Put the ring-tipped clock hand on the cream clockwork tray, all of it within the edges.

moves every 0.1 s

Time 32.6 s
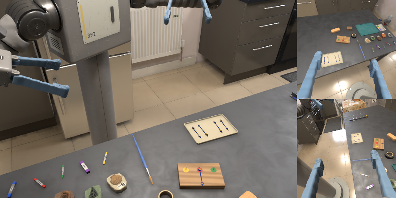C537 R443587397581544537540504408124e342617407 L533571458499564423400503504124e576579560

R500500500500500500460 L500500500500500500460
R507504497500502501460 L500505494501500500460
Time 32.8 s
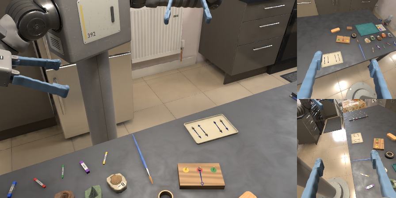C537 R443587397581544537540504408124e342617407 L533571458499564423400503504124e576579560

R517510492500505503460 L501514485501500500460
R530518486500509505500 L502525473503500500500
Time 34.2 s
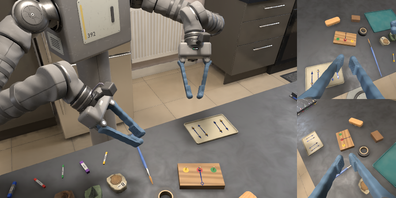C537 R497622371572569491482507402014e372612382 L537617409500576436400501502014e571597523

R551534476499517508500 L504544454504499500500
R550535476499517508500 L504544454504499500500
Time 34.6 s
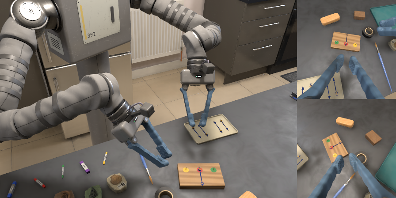C537 R515634363562575478463504407014e393616379 L538632393500580440400500501014e565602510

R540529481499514507500e546481488 L503536463503499500500e485502471
R531523485499511505500e536481491 L503528471502499500500
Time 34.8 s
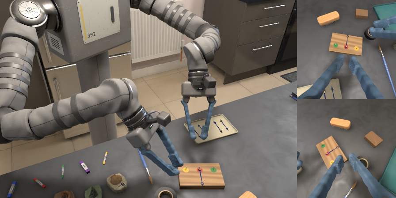C537 R521639360557578473455502410014e402612377 L538638387500581442400500501014e562602505

R523517488499508503500e526483493 L502521479
R514511492499505502500e517488495 L501513486
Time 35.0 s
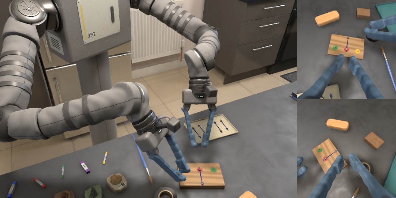C537 R525642358554579470451500413014e407609376 L539642384500582443400500500014e560603501

R507506496500503501500
L500502497500500500500
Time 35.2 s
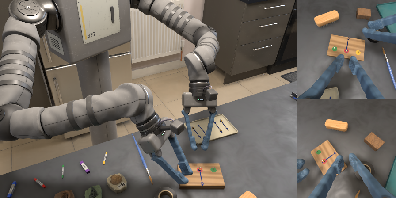C537 R526643357553579469450500413014e409608375 L539643383500582442400500500014e559604500

hold
hold
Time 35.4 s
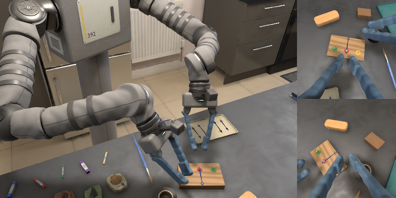C537 R526643357553579469450500413014e409608375 L539643383500582443400500500014e559604500

hold
R510502498e509495499 L500502492
R520505496e518491498 L500504482
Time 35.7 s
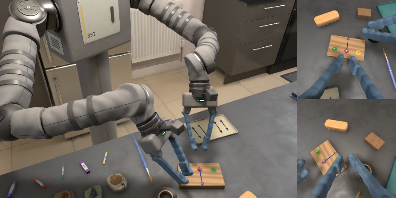C537 R527643357553579469450500413014e410608375 L539643382500582443400500500014e559604499

R530509493e526486497 L500507474
R532512493e528484498 L500509471
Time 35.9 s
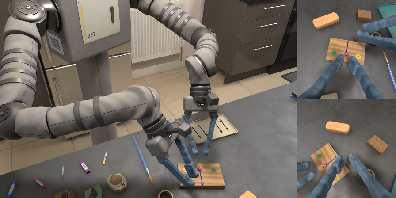C537 R532644356553579469450500413014e414605375 L539644378500582443400500500014e557603496

R527514494e524487499 L500511475
R520516495e517494501 L500512482
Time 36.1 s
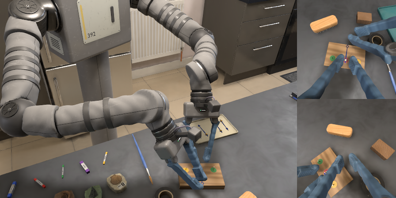C537 R537647355553579469450500413014e419603375 L539646373500582443400500501014e554603492

R510516497 L500515490e494501493
R505515499 L500516495e499499498
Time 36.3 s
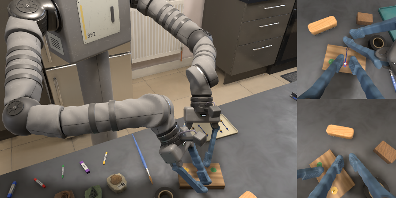C537 R539649354553579469450500413014e421602375 L539648371500582443400500501014e552604490

R501513500 L500515499e501499501
R500510500 L501511500
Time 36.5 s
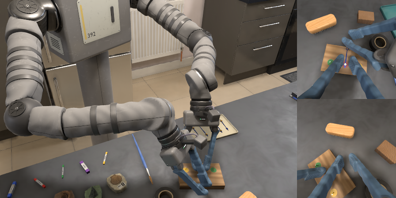C537 R540652354553579469450500413014e421604375 L539651370500582443400500500014e553603490

R500506501 L501507500
R500503502 L500504500
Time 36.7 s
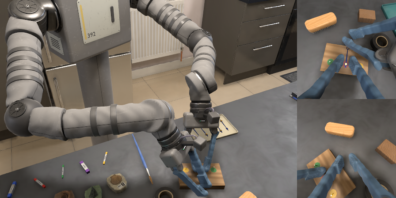C537 R540653354553579469450500413014e421604376 L539652371500582443400500500014e553604490

hold
hold
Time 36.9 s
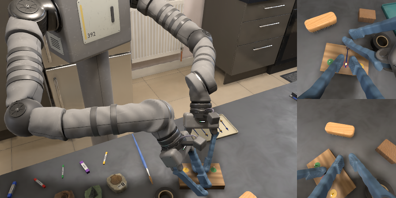C537 R540653354554579469450500413014e421604376 L539653370500582443400500500014e552604490

hold
hold
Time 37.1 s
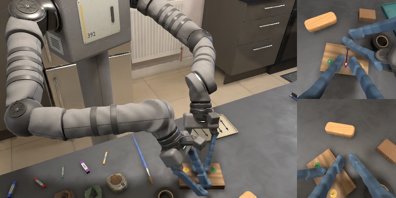C537 R540653354554579469450500413014e421604376 L539653370500582443400500500014e552604490

L500501500500500500493
hold
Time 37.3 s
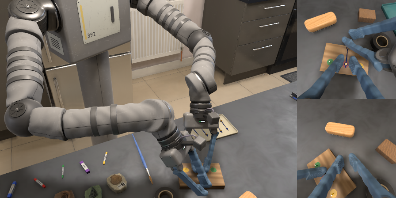C537 R540653354554579469450500413014e421604376 L539653370500582443400500500014e553604490

hold
hold
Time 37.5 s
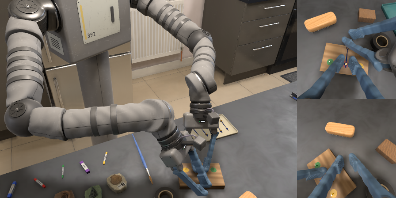C537 R540653354554579469450500413014e421604376 L539653371500582443400500500008e552604490

hold
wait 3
R500497501
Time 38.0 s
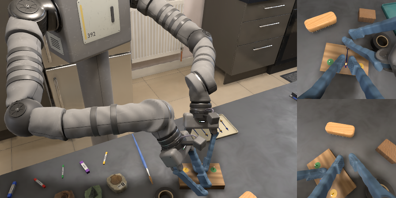C537 R540653354554579469450500413014e421604376 L539653371500582443400500500008e552604490

R498491501 L500500500
R493482502 L500498500
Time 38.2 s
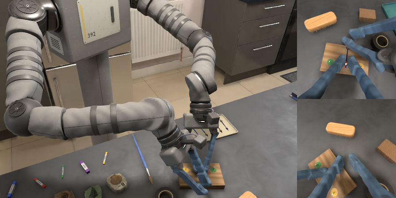C537 R539651355553579469450500413014e421604375 L539653371500582443400500500008e552604490

R485475501 L500494500
R472468501 L500489500
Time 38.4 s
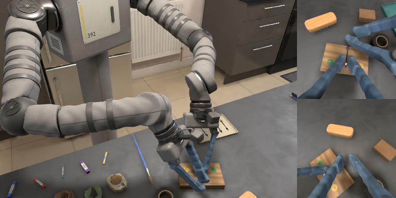C537 R537647355553579469450500413014e419602374 L539652371500582443400500500008e553604490

R459465500 L501484502
R448466498 L503482510500498500500
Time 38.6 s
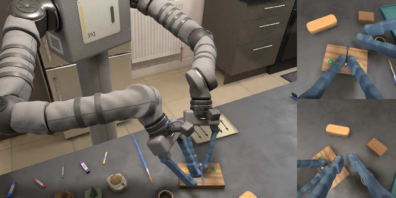C537 R529640355554579469450500414014e413599372 L539649371500582443400500500008e553602490

R443470497 L507483521500496500500
R440473496 L512486536500493500500
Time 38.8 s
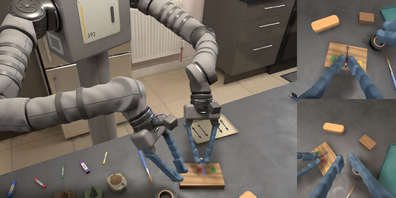C537 R519635354554578469450500414014e404596370 L540646375502582442400500497008e556601493

R441476495 L516489548500491500500
R446480495 L517492555500490500500
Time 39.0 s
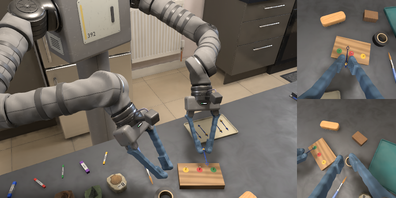C537 R509631353554578469450500414014e394593370 L543644383505581442400501492008e560601499

R456485496 L518496558500490500500
R472492498 L519499558500490501500
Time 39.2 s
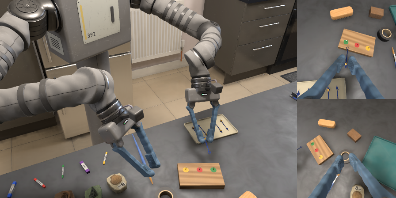C537 R502629353554579469450500414014e386590370 L546643393509581442401501486008e564601508

L519502559500490501500
R496499499 L519504559500490500500
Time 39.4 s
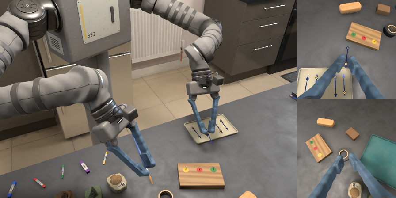C537 R500628352554579469450500413014e383589370 L549644403512581442402500480008e568602517

L518507558500490500500
L517509552500491500500
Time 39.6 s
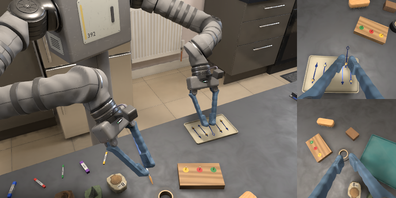C537 R500628352553579469450500413014e382589370 L552645413515581443403500474008e570602526

R500500500 L515511545500492500500
L511511535501493500500
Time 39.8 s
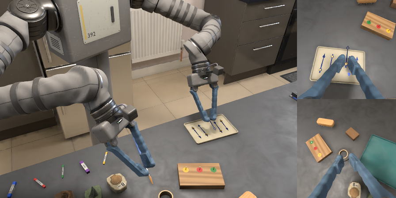C537 R500628352553579469450500413014e382589370 L555646421518580443405500470008e571603534

L508510525501495500500
L505507515
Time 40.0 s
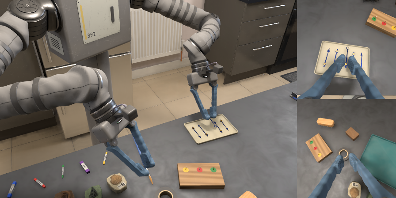C537 R500628352553579469450500413014e382589370 L556648425519581444406500467008e571603539

hold
hold
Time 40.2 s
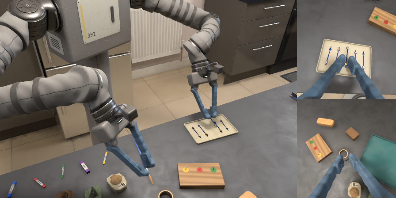C537 R500628352553579469450500413014e382589370 L557649426520581445406500467008e571603540

L500500500
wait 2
L499508500
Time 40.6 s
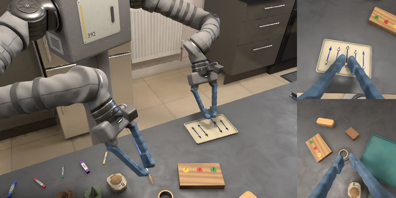C537 R500628352553579469450500413014e382589370 L557649426520581445406500467008e571603540

L499515500499500500500
L499520500
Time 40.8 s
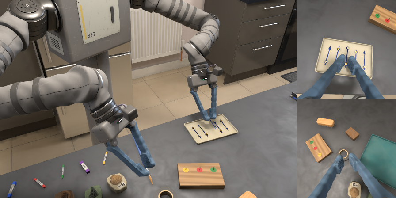C537 R500628352553579469450500413014e382589370 L556652426520581445406500467008e571604541

L499518500
L500514499499500500500e498504502
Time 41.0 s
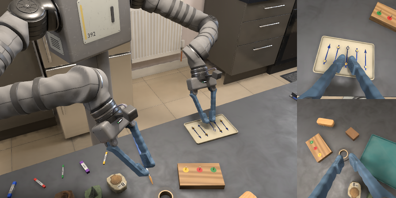C537 R500628352553579469450500413014e382589370 L556655426520581444406500467008e570606541

L500510500e500501501
hold
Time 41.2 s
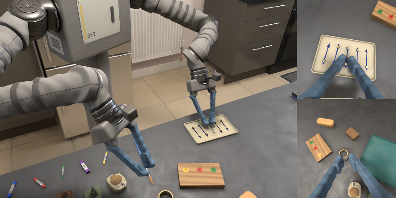C537 R500628352553579469450500413014e382589370 L556656426520580444406500467008e570607541

L500502500
hold
hold
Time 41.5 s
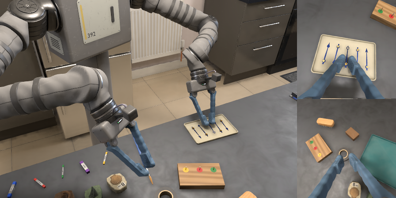C537 R500628352553579469450500413014e382589370 L556657426520580444406500467008e570606542

L500500500500500500509
hold
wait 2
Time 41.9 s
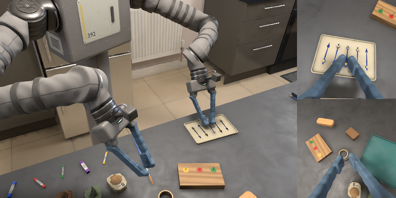C537 R500628352553579469450500413014e382589370 L556656426520580444406500467010e570606542

hold
hold
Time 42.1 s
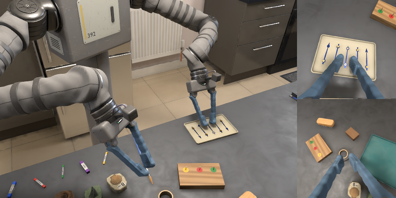C537 R500628352553579469450500413014e382589370 L556656426520580444406500467017e570606542

L500497500
L500492501
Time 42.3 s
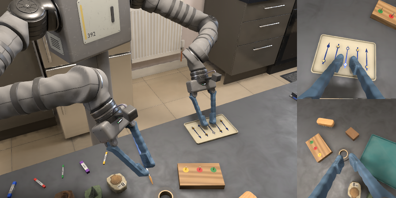C537 R500628352553579469450500413014e382589370 L556656426520580444406500467017e570606542

L500483503
L501474507
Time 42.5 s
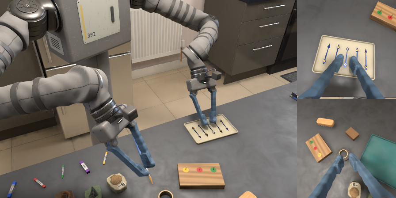C537 R500628352553579469450500413014e382589370 L556654426520580444406500467017e571605542

L503465514
L505459523
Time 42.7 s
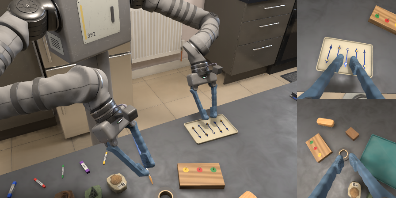C537 R500628352553579469450500413014e382589370 L557649428520580444406500467017e572602543

L506458531
L507458536
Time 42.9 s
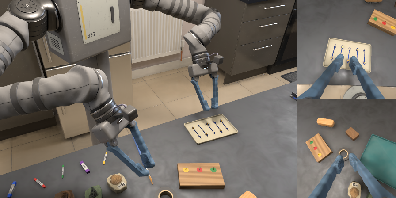C537 R500628352553579469450500413014e382589370 L558641433520580443406500467017e573598548

L507463536
L506470533
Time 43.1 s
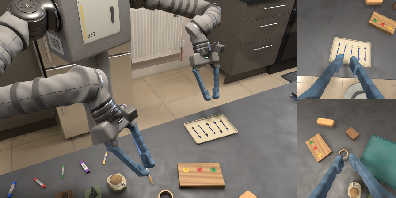C537 R500628352553579469450500413014e382589370 L559634439520580443406500467017e574594554

L504480525
L503489514
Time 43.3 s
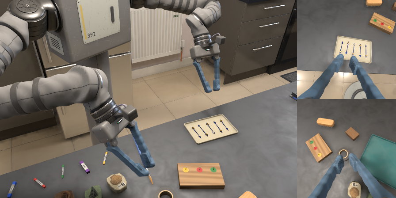C537 R500628352553579469450500413014e382589370 L560630444520580443406500467017e574591559

hold
hold
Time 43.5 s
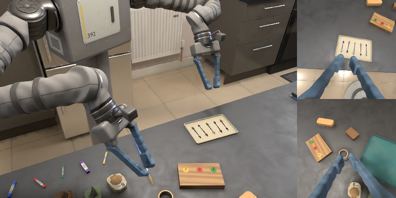C537 R500628352553579469450500413014e382589370 L560629445520580444406500467017e574590560

L500500500
hold
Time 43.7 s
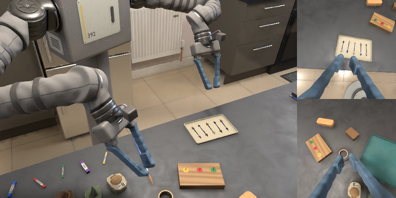C537 R500628352553579469450500413014e382589370 L560629445520580444406500467017e574590560

hold
hold
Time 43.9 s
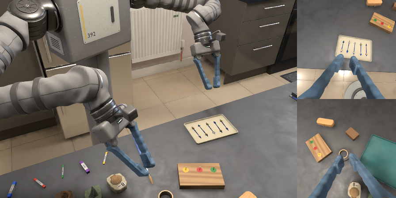C537 R500628352553579469450500413014e382589370 L560629445520580444406500467017e574590560

hold
hold
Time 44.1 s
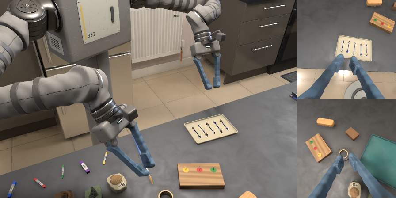C537 R500628352553579469450500413014e382589370 L560629445520580444406500467017e574590560

hold
hold
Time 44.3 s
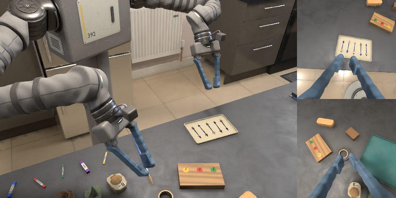C537 R500628352553579469450500413014e382589370 L560629445520580444406500467017e574590560

done
